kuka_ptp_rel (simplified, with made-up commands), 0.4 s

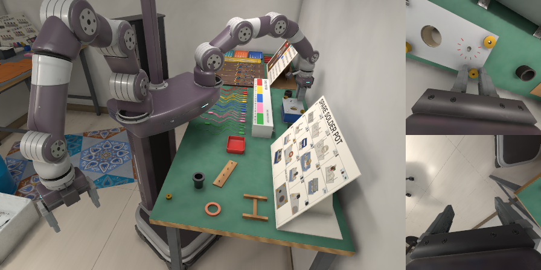R joints 60 13 38 96 0 33 -60, 239 -499 940, 0 0 -100, 0 100 0, 94. L joints 63 53 20 58 0 49 -17, 291 652 878, 0 1 -100, -72 69 0, 27. Torso joints 722. Base. Camera 756 -555 1482, -57 58 -58, 71 70 0

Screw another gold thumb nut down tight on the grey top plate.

L: PTP_REL {A1 -0.08, A2 0.43, A3 -0.29, A4 -0.50, A5 -0.24, A6 0.66, A7 45.95}
